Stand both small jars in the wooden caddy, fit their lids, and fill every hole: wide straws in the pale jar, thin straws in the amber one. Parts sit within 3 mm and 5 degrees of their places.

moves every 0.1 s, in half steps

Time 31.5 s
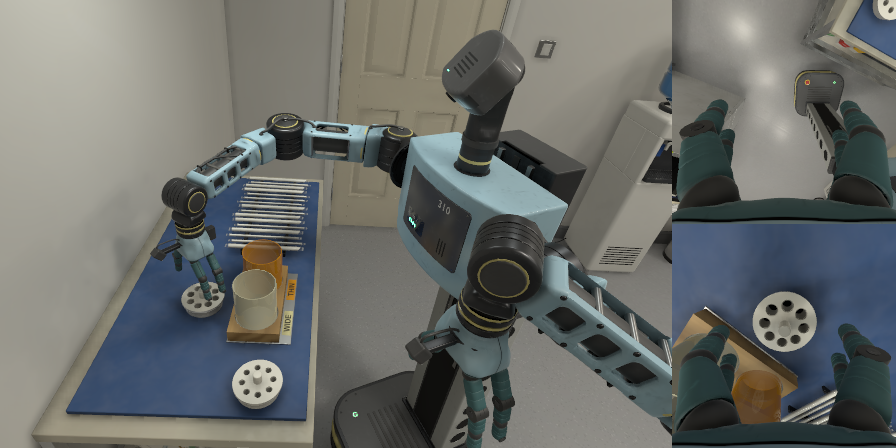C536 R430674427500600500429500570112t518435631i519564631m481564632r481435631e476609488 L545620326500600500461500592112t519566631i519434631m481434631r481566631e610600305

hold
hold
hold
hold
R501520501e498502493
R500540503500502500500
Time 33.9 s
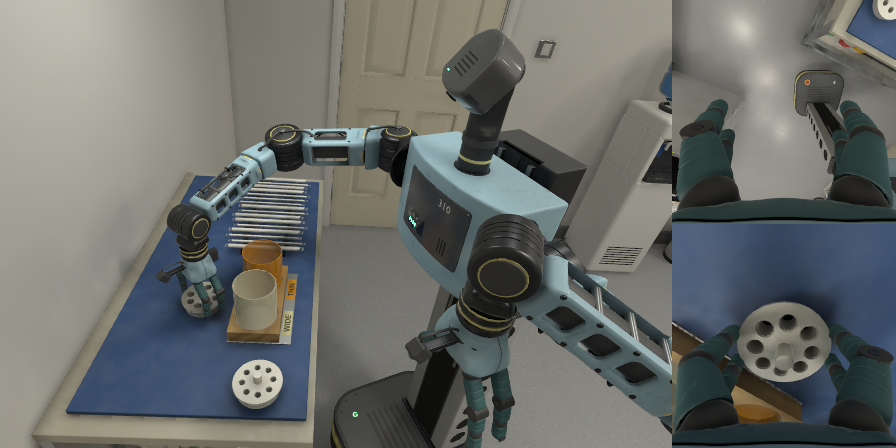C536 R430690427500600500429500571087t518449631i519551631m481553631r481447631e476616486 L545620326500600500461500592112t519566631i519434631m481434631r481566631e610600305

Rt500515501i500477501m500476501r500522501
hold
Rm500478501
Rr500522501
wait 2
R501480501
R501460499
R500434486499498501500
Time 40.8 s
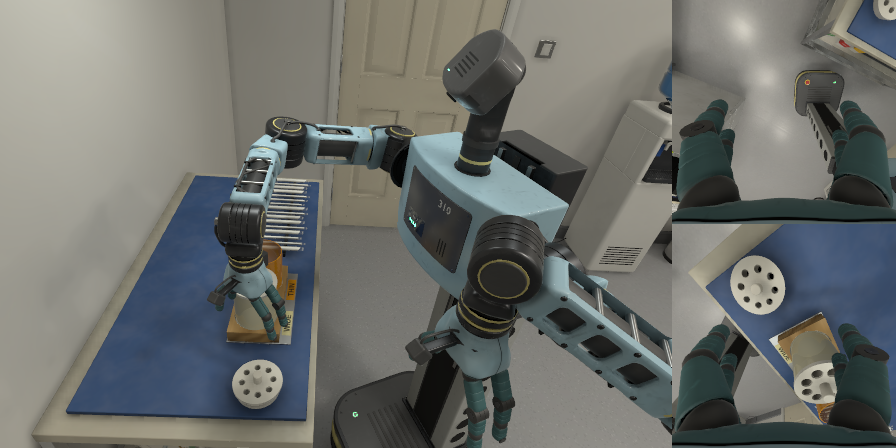C536 R468660384500600502412499548112t519436631i519564631m481565631r481436631e478601462 L545620326500600500461500592112t519566631i519434631m481434631r481566631e610600305

R529588403496476501500
R521582432494482500500
R513564454497486500500
R508540474
hold
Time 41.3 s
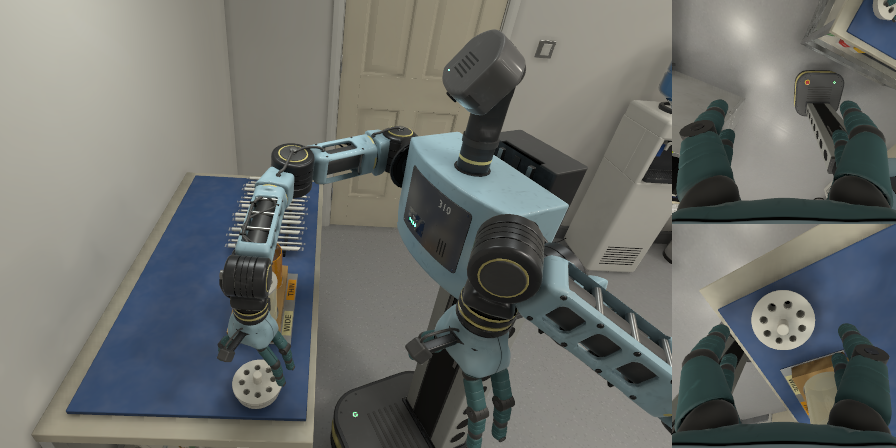C536 R472674371500600501408500538112t519436631i519564631m481565631r481436631e483610446 L545620326500600500461500592112t519566631i519434631m481434631r481566631e610600305

hold
R501500504497500500500
hold
hold
R500520503
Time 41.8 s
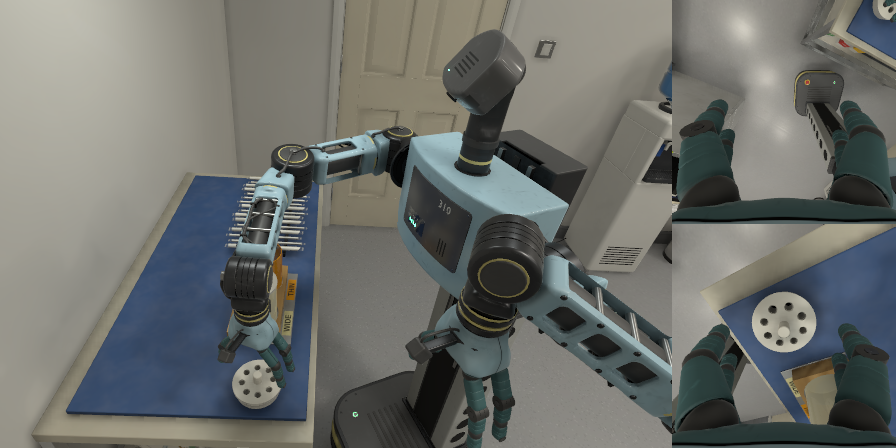C536 R472674371500600500408500538112t519436631i519564631m481565631r481436631e483610447 L545620326500600500461500592112t519566631i519434631m481434631r481566631e610600305

R500540503
R500560503
R500566503
R501562501e508526489
R503550503
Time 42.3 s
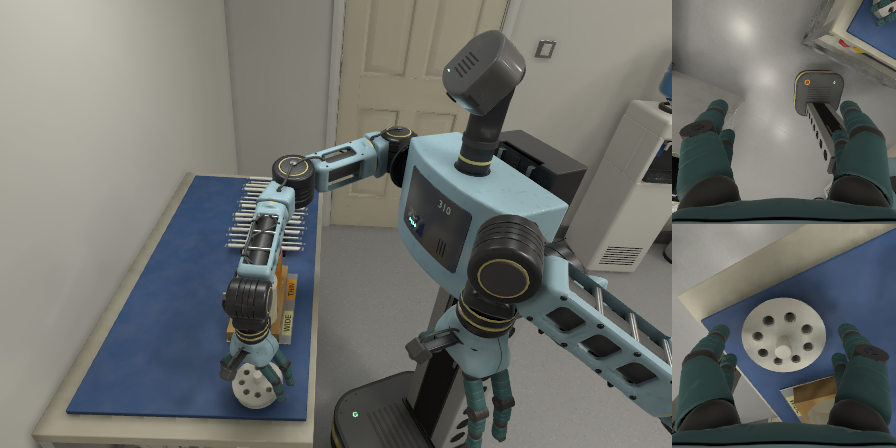C536 R472687371501600500408501538112t519436631i519564631m481565631r481436631e484616445 L545620326500600500461500592112t519566631i519434631m481434631r481566631e610600305

R500528503
R501512504499500501500
hold
hold
hold
Rt500505500i500495500m500495500r500505500
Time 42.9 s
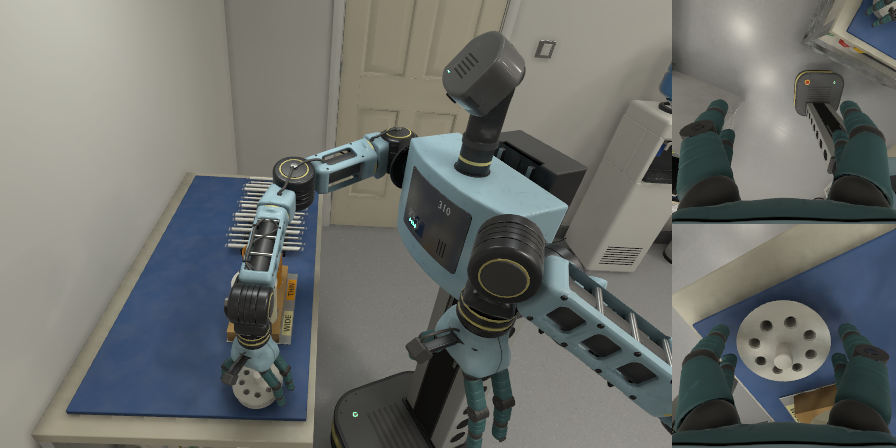C536 R472690371500600500407500538112t519436631i519564631m481565631r481436631e484617445 L546620326500600500461500592112t519566631i519434631m481434631r481566631e610600305

Rt500511500i500489500m500488500r500511500
Rt500511500i500489500r500511500
Rt500510499i500489499m500489499r500510499
Rt500510499i500490499m500490499r500510499
Rt500499500i500499500m500499500r500500499
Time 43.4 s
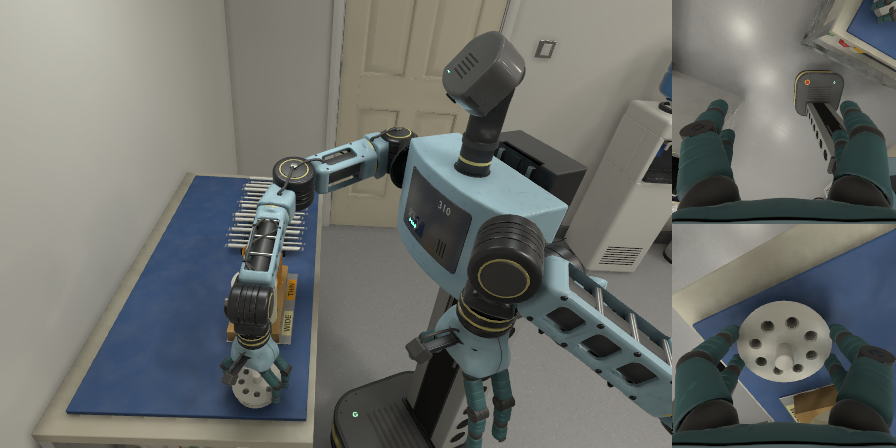C536 R472690371500600500408500538088t519449630i519553630m481553630r481448631e484617445 L545620326500600500461500592112t519566631i519434631m481434631r481566631e610600305

Rt500504501i500492502m500491502r500508502
Rt500510501i500483502m500482502r500516502
Rt500515501i500478501m500477501r500522501
Rr500522501
Rr500521501
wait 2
R500478503
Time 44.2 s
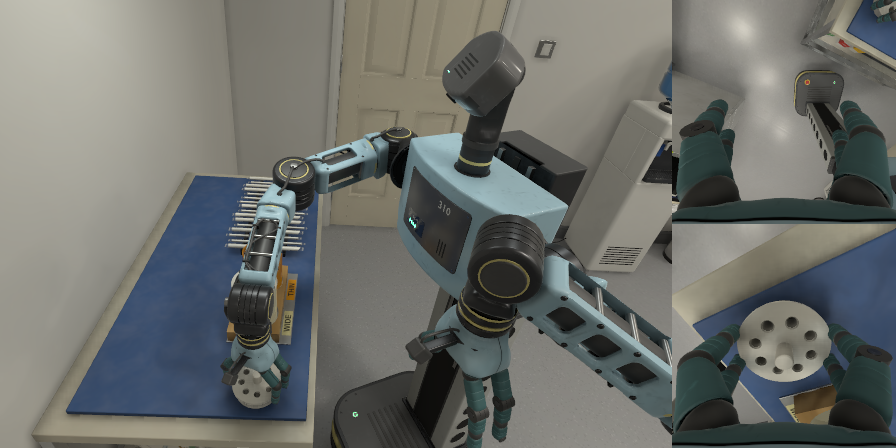C536 R472690371500600500407500538086t519449631i519551631m481552631r481448631e484617445 L546620326500600500461500592112t519566631i519434631m481434631r481566631e610600305

R500456506
R496428518501502501500
R494410533501504501500
R488390550503506500500
R487376562503506500500e477432556
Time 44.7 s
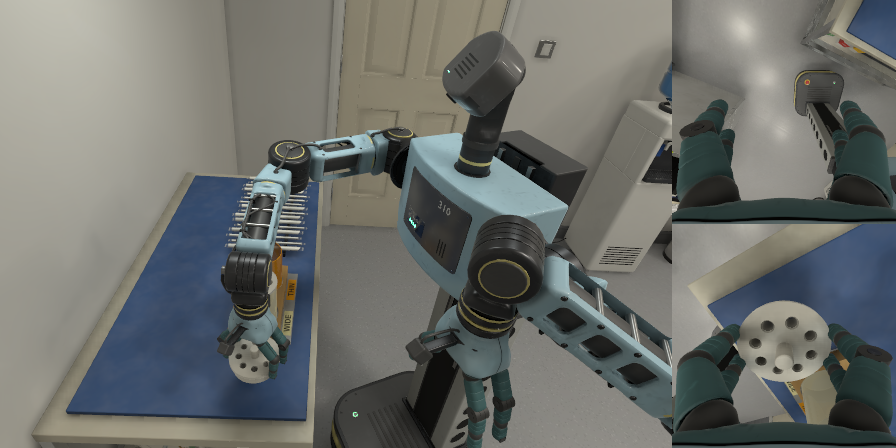C536 R470672377499600500408499540086t519449631i519551631m481552631r481448631e481610451 L546620326500600500461500592112t519566631i519434631m481434631r481566631e610600305

R484366571503506500500
R485366577503508500500
R483374589504508499500
R484388604504508499500
R487416623504506499500
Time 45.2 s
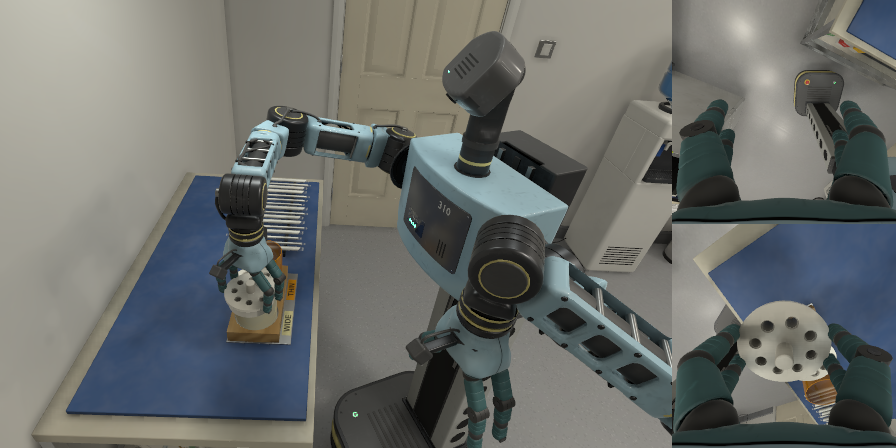C536 R467646395499600502411498545086t519449631i519551631m481552631r481448631e478597468 L546620326500600500461500592112t519566631i519434631m481434631r481566631e610600305

R489446639e495480623
R490482652501504499500e503496639
R492508653501504499500e513510643
R496534649500506497500e523526638
R497548639499506499500e534532632
